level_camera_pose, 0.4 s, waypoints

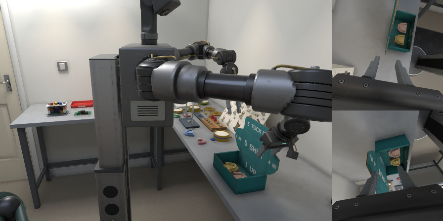R 383 430 772, -12 86 50, -97 0 -24, 50. L 346 370 1094, 10 89 -44, -98 0 -21, 40. Base. Camera 624, 0 32 95, 100 0 0
R596607443488586550403500476050 L587593524510589456402500479040 B500500500

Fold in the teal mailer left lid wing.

R605606444483571568403500476042 L599588508511588454403500478040
